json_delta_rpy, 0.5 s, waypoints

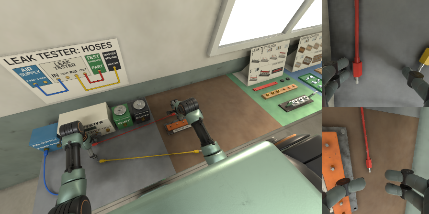R 523 -285 106, 53 -6 -85, 85 2 53, 28, tips 0 -23 129, 12 22 131, -12 22 131. L 503 244 20, 0 0 -100, -100 -5 0, 89, tips 0 54 146, 12 -52 146, -12 -52 147. Base. Camera 123 -28 754, 57 -22 -79, -36 -93 0

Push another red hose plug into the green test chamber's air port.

{"right": {"position": {"x": 0.1, "y": 0.1, "z": 0.0}, "thumb": {"thumb_x": 0.0, "thumb_y": -0.2, "thumb_z": 0.0}, "index": {"index_x": 0.0, "index_y": -0.2, "index_z": -0.1}, "middle": {"middle_x": 0.0, "middle_y": 0.5, "middle_z": -0.1}}, "left": {"position": {"x": -33.7, "y": -1.1, "z": -2.0}, "grip": 0.72, "thumb": {"thumb_x": 0.0, "thumb_y": 0.3, "thumb_z": 0.0}, "index": {"index_x": 0.0, "index_y": -0.4, "index_z": 0.0}, "middle": {"middle_x": 0.0, "middle_y": -0.9, "middle_z": 0.0}}, "base": {"forward": 0.1, "left": 0.0, "turn_left": 0.0}}
